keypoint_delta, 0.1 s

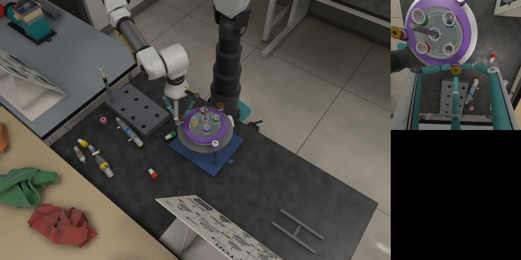R -82 943 709, 0 100 0, -91 0 -42, 35, tips 0 -24 200, 21 12 199, -21 12 200. Base. Camera 1130, -2 82 57, 100 2 0

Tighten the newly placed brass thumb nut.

R499500500478500531525500471t500500500i501500500m500500500 B500500500
